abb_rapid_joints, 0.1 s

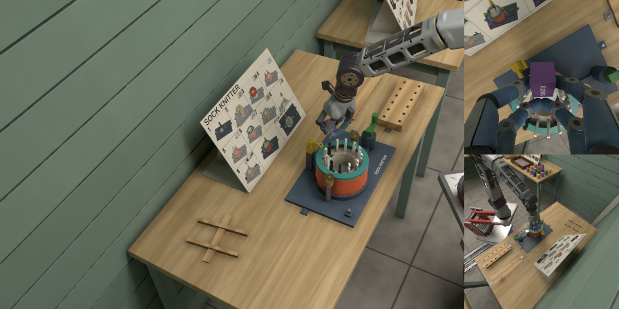R joints 24 9 117 -4 44 133, 745 -204 193, 15 -12 -98, -89 -44 -8, 23, tips 19 -18 146, 18 21 146, -18 4 145, -18 -5 145. Torso joints 312. Camera 1029 940 1335, 2 -69 -72, -99 8 -10
MoveAbsJ [23.7,8.6,117.0,-4.2,43.6,133.3], vmax, fine, tool0;
g_MoveTo 22.8;
Set_thumb [18.6,-17.8,145.7];
Set_index [18.4,21.1,145.9];
Set_middle [-18.4,3.8,145.0];
Set_ring [-18.4,-5.1,145.1];
Set_torso [312.1];

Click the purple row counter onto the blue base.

MoveAbsJ [17.3,7.9,116.2,-10.9,49.4,125.3], vmax, fine, tool0;
g_MoveTo 8.2;
Set_thumb [18.6,14.9,126.3];
Set_index [18.4,-25.9,116.0];
Set_middle [-18.4,-37.5,110.4];
Set_ring [-18.4,36.3,110.1];
